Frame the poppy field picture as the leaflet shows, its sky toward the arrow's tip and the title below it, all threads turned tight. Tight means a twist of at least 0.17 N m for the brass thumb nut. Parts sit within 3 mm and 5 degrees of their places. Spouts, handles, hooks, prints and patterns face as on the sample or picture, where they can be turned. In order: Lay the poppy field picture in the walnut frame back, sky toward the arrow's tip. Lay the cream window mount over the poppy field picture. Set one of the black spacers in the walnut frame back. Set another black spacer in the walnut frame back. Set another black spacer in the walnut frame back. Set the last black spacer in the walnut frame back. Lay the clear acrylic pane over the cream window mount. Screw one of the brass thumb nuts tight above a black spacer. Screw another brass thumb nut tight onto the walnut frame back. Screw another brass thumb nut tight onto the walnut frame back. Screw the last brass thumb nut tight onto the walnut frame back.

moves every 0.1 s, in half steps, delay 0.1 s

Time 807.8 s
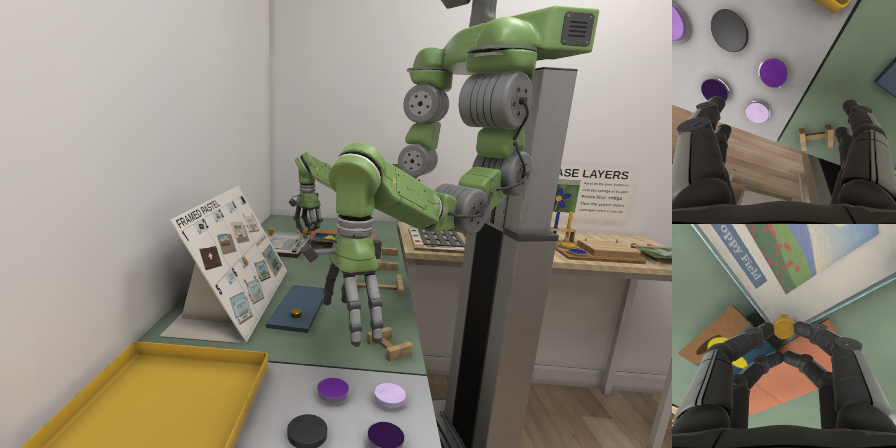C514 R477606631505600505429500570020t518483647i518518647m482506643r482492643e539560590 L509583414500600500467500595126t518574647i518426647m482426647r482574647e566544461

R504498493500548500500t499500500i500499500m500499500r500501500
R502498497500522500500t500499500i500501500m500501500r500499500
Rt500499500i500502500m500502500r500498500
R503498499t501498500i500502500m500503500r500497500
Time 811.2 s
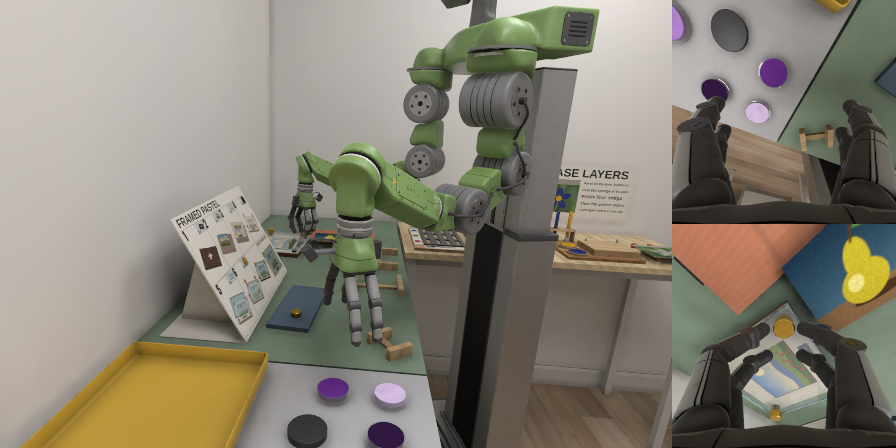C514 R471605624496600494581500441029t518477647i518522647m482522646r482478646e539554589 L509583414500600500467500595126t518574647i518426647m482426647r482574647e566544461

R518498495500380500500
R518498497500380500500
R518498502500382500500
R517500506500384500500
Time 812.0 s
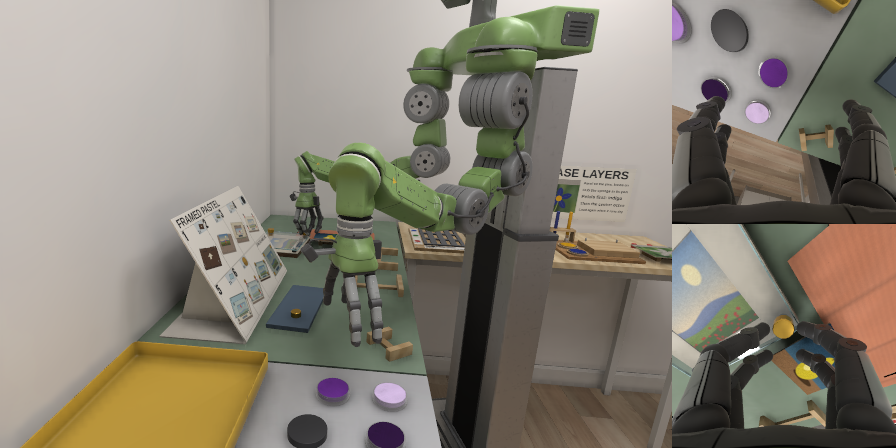C514 R477606625506600495558500582029t518477647i518522647m482522646r482478646e540546589 L509584414500600500467500595126t518574647i518426647m482426647r482574647e566544461

R502498501500486500500
hold
hold
hold
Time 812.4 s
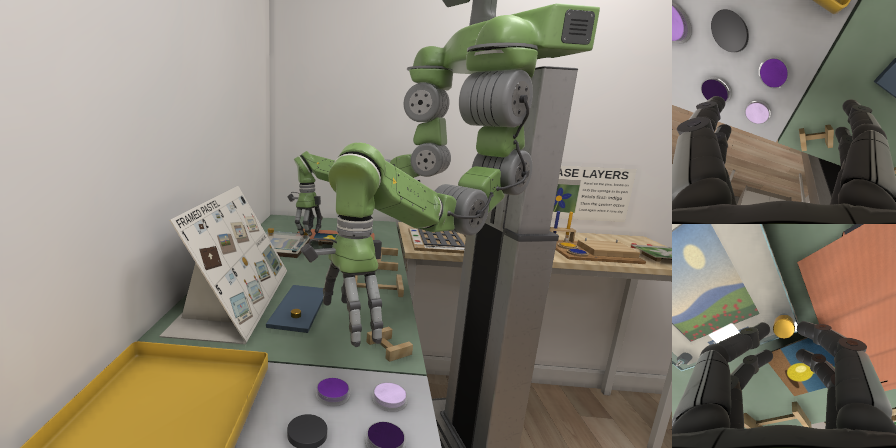C514 R477605626507600496549500587029t518477647i518522647m482522646r482478646e540544589 L509583414500600500467500595126t518574647i518426647m482426647r482574647e566544461

Rt500506499i500494499m500495500r500504500
Ri500494499
Rt500506500i500495500r500504500
Rt501500500i500501500m500495500r500504500
Rt500501500i500498500m500499500r500501500
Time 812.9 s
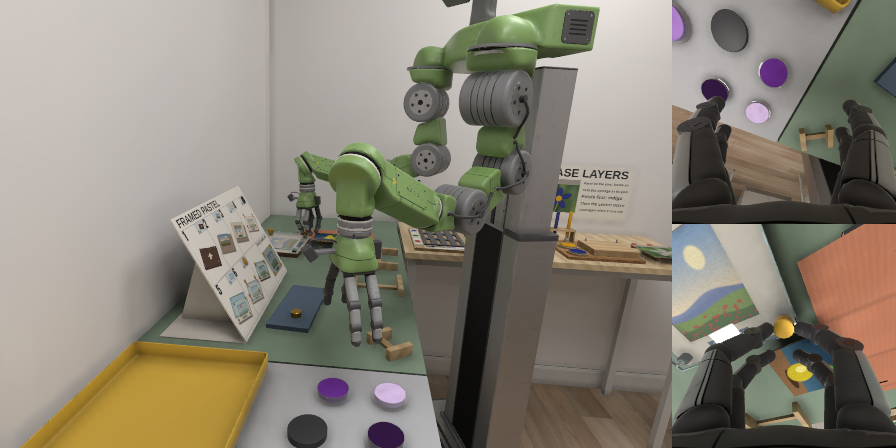C514 R477605626507600496549500587022t518481647i518520647m482518646r482482646e540545589 L509583414500600500467500595126t518574647i518426647m482426647r482574647e566544461

Rt500505498i500493497m500495498r500505498
Rt500509496i500487495m500491496r500509496
Rt500510497i500485495m500489496r500511496
Ri500486495
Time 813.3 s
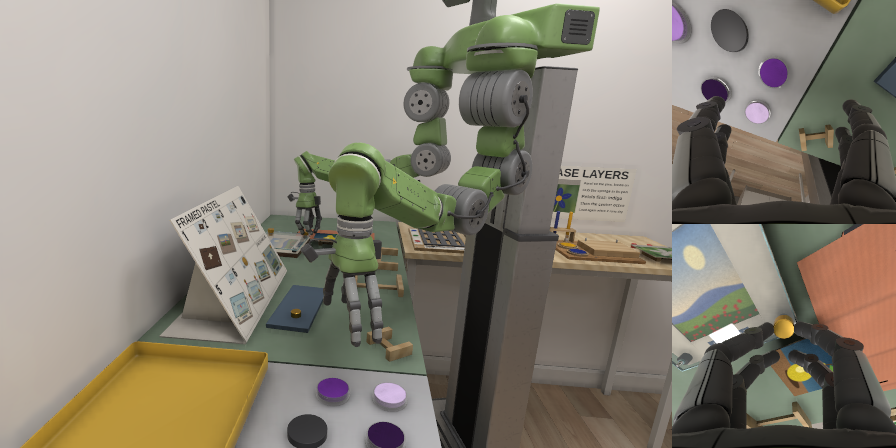C514 R477605626507600496550500587020t518482646i518519646m482511644r482489644e540545589 L509583414500600500467500595126t518574647i518426647m482426647r482574647e566544461

Rt500509497
R501500498500514500500t500510496
R499500494500538500500t500507497i500490497m500502501r500498501
R495500492500570500500t500504498i500494498m500505502r500495502
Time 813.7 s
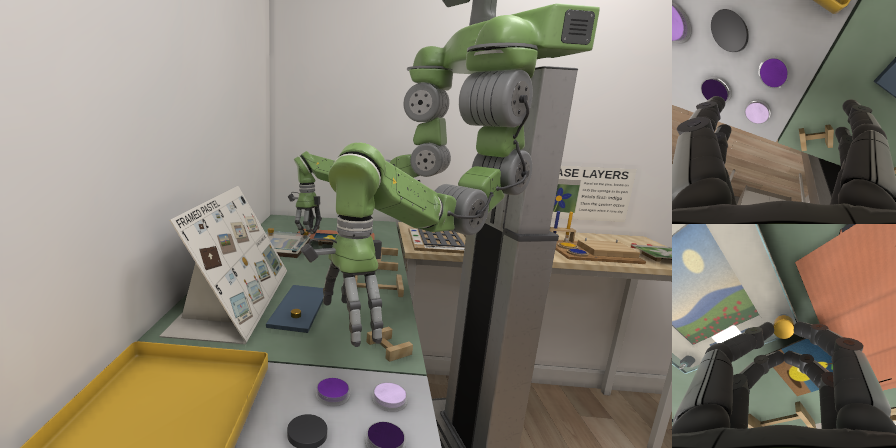C514 R477606625507600496555500583020t518483647i518518646m482507643r482493643e540545589 L509583414500600500467500595126t518574647i518426647m482426647r482574647e566544461

R491498492500596500500
R488500492500612500500t500505499i500493498m500503501r500497501
R486500496500618500500t500506499i500491498m500499500r500501500
R485498497500618500500t500507498i500490497m500497499r500503499
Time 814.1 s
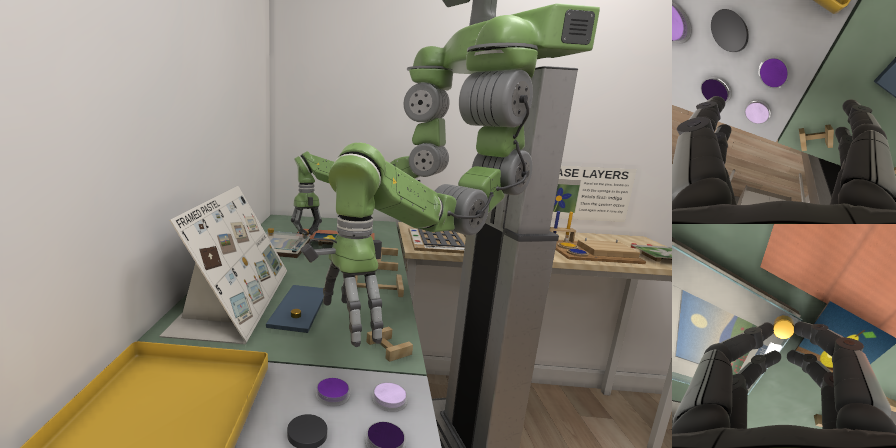C514 R475606624503600493596500529021t518482647i518519646m482511645r482488644e539548589 L509583414500600500467500595126t518574647i518426647m482426647r482574647e566544461

R484498502500618500500t500508497i500488496m500496498r500504498
R485500505500618500500t500509496i500487495m500496498r500504498
R487500509500620500500t500509496i500486495m500496498r500504498
R490500512500620500500r500503499
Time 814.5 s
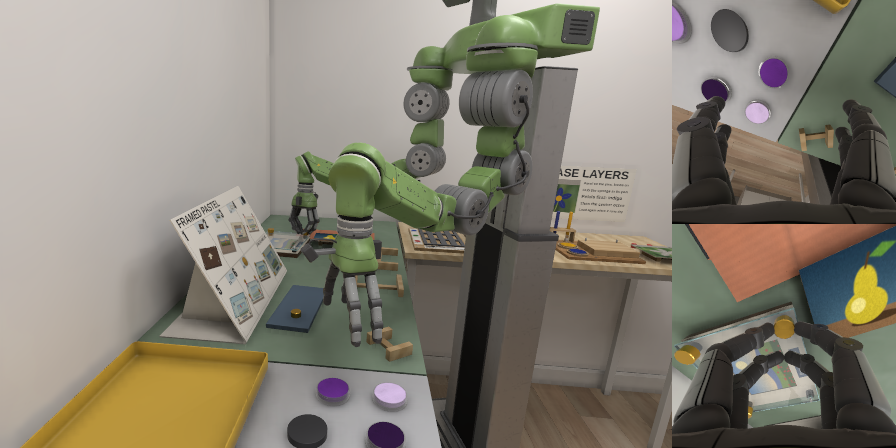C514 R471606624496600493585500448020t518483646i518519646m482507643r482492643e539552590 L509583414500600500467500595126t518574647i518426647m482426647r482574647e566544461

R491498513500620500500
R495498516500618500500
R499498516500618500500
R503500518500620500500
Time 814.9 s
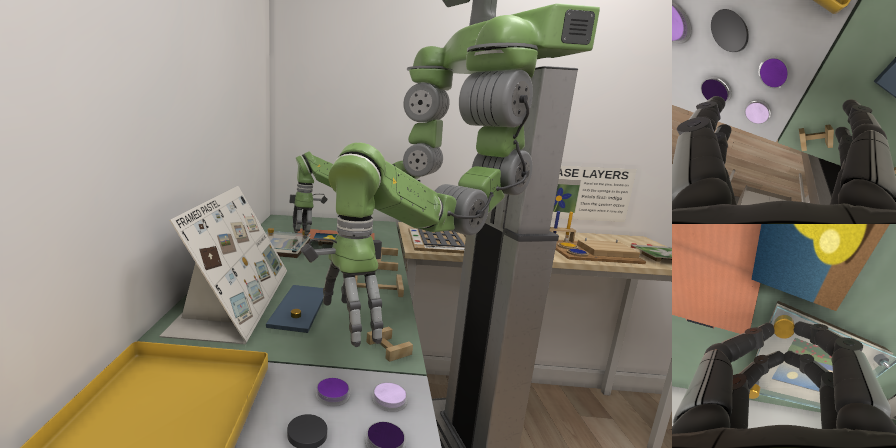C514 R469606627493600498518500402020t518483646i518519646m482507643r482493643e539555590 L509583414500600500467500595126t518574647i518426647m482426647r482574647e566544461

R505500518501620498500
R509498515501618498500
R511498512500618500500
R514498511500620500500
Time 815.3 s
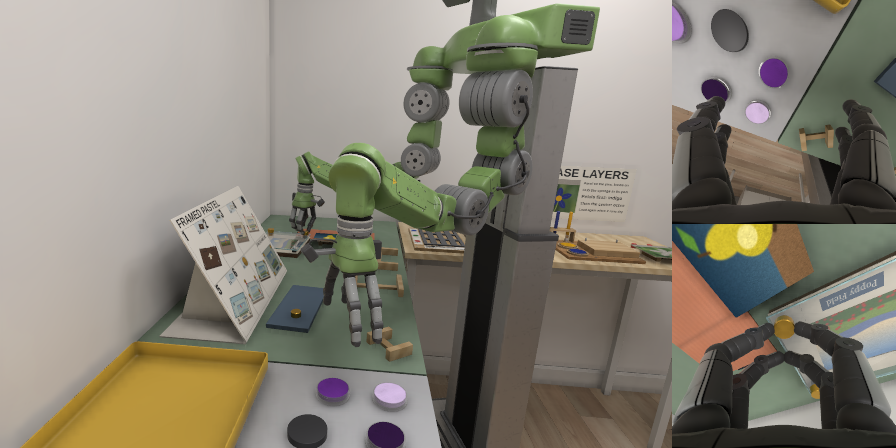C514 R470606631494600505438500422020t518483646i518519646m482507643r482493643e539557590 L509584414500600500467500595126t518574647i518426647m482426647r482574647e566544461

R516500508500620500500
R518500505500618500500
R519498500500618500500
R518498497501618498500
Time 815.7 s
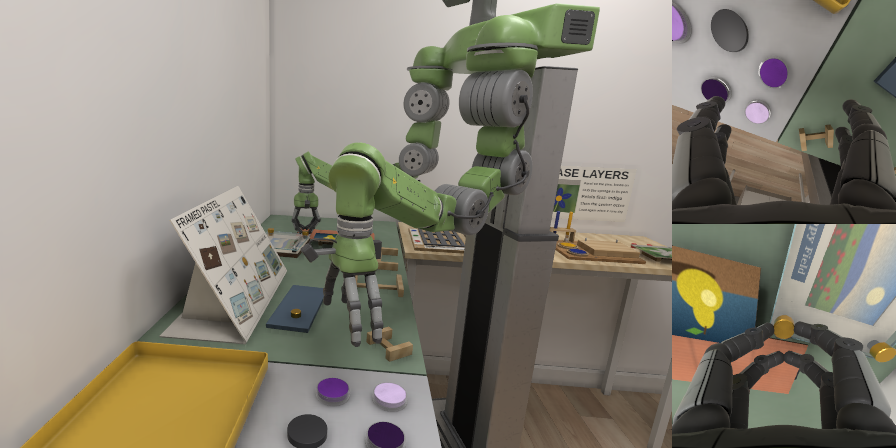C514 R473606632499600507400500495020t518483646i518518646m482507643r482493643e539559590 L509583414500600500467500595126t518574647i518426647m482426647r482574647e566544461

R518498495501618498500
R515498491500614500500
R514498490500606500500
R510498492500582500500t500505499i500493498m500499500r500501500
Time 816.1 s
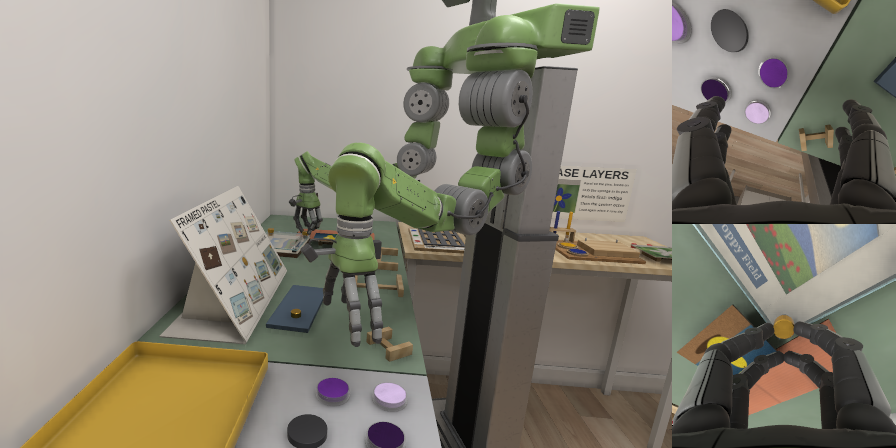C514 R477606631505600505429500570020t518483646i518518646m482507643r482493643e538560590 L509583414500600500467500595126t518574647i518426647m482426647r482574647e566544461

R506498494500548500500t500499500i500499500m500499500r500501500
R502498497500522500500i500501500m500501500r500499500
Rt500499500i500502500m500502500r500498500
Rt500498500i500502500m500503500r500497500
